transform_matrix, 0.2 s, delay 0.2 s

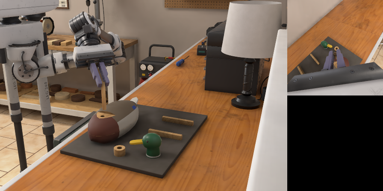R 776 -102 1218, 69 -33 -64, -44 -90 -1, 11. Base. Camera 1457 -775 1508, -59 74 -33, 79 62 -1
matrix: 0.572 -0.438 0.694 0.776 -0.283 -0.899 -0.334 -0.102 0.770 -0.005 -0.638 1.218; gripper: 0.011
base: 0.000 0.000 0.000

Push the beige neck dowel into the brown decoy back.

matrix: 0.575 -0.432 0.695 0.761 -0.279 -0.902 -0.330 -0.095 0.769 -0.004 -0.639 1.208; gripper: 0.008
